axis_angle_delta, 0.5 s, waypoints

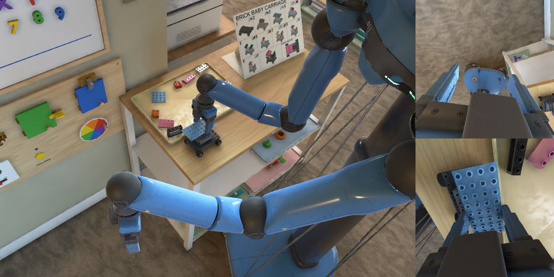R 363 -378 77, 0 0 -100, 51 -86 0, 63. L 635 111 261, 0 0 -100, 0 -100 0, 94. Base. Camera 568 489 1155, -16 -59 -79, -98 15 8

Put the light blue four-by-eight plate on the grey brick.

right position: -1.4 2.4 -0.3; rotation: 0.03 -0.15 -0.99 0.2; gripper: 5.3
left position: 0.0 0.0 0.0
base: 0.0 0.0 0.1
